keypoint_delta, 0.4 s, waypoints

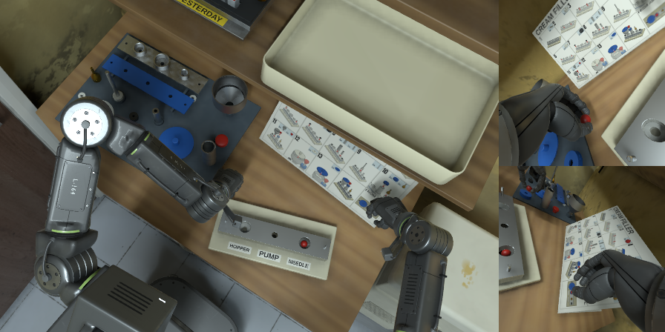R 361 1078 252, 0 100 0, -38 0 93, 8, tips 12 29 104, 20 50 105, 5 50 105, -8 34 56, -18 32 50. L 9 1131 332, -1 100 0, -49 0 -87, 12, tips 13 -26 104, 20 -50 105, 5 -51 105, -8 -35 47, -18 -35 43. Base. Camera 1251, 5 94 33, 100 -5 0

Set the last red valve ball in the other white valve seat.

R500500499499500505502500497t500500500i500500500m501499500r500501500l500500501 L538536420507500510494500488t500490497i499505499m500506498r500501500l500501501 B500500500
